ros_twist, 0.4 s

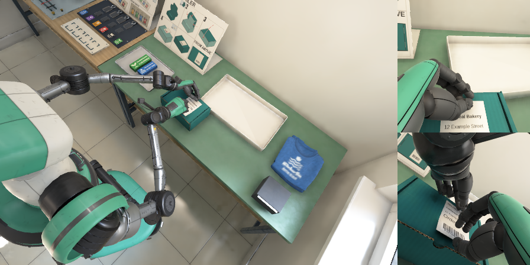R 580 -24 102, 44 -3 -90, 90 -6 44, 14, tips 15 32 124, 23 61 125, 6 61 125, -10 41 66, -21 39 59. L 682 -34 94, 9 -69 -72, -99 -14 0, 0, tips 16 -43 124, 24 -53 125, 5 -48 123, -10 -41 61, -22 -40 55. Base. Camera 163 -381 974, 39 22 -89, 66 -74 11

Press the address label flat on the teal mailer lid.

right_twist: {linear: {x: -0.088, y: -0.008, z: -0.034}, angular: {x: -0.03, y: -0.65, z: -0.04}}
right_gripper: {position: 0.014}
right_thumb: {thumb_x: 0.000, thumb_y: 0.000, thumb_z: 0.000}
right_index: {index_x: 0.000, index_y: 0.000, index_z: 0.000}
right_middle: {middle_x: 0.000, middle_y: 0.000, middle_z: 0.000}
right_ring: {ring_x: 0.000, ring_y: 0.000, ring_z: 0.000}
right_little: {little_x: 0.000, little_y: 0.000, little_z: 0.000}
left_twist: {linear: {x: 0.000, y: 0.000, z: 0.000}, angular: {x: 0.00, y: 0.00, z: 0.00}}
left_gripper: {position: 0.000}
left_thumb: {thumb_x: 0.000, thumb_y: 0.000, thumb_z: 0.000}
left_index: {index_x: 0.000, index_y: 0.000, index_z: 0.000}
left_middle: {middle_x: 0.000, middle_y: 0.000, middle_z: 0.000}
left_ring: {ring_x: 0.000, ring_y: 0.000, ring_z: 0.000}
left_little: {little_x: 0.000, little_y: 0.000, little_z: 0.000}
cmd_vel: {linear: {x: 0.000, y: 0.000}, angular: {z: 0.000}}
